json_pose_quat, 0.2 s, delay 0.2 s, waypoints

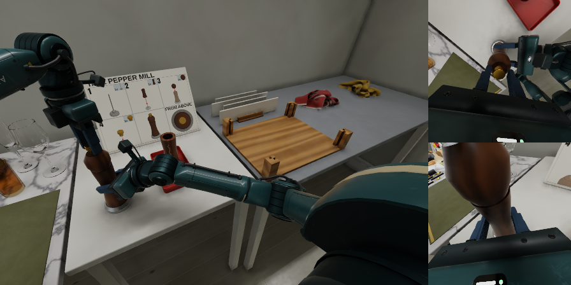R 571 4 96, 65 62 -44, 69 -72 0, 45. L 568 3 229, -1 1 -100, -90 -44 0, 34. Base. Camera 102 -48 511, 67 -44 -60, -55 -83 0
{"right": {"position": [0.571, 0.004, 0.096], "rotation": [0.199, -0.787, -0.316, -0.492], "gripper": 0.045}, "left": {"position": [0.568, 0.003, 0.229], "rotation": [0.002, -0.848, 0.530, 0.005], "gripper": 0.034}, "base": [0.000, 0.000, 0.000]}

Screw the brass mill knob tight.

{"right": {"position": [0.571, 0.005, 0.096], "rotation": [0.198, -0.788, -0.316, -0.490], "gripper": 0.036}, "left": {"position": [0.568, 0.004, 0.229], "rotation": [0.003, -0.815, 0.579, 0.005], "gripper": 0.000}, "base": [0.000, 0.000, -0.001]}
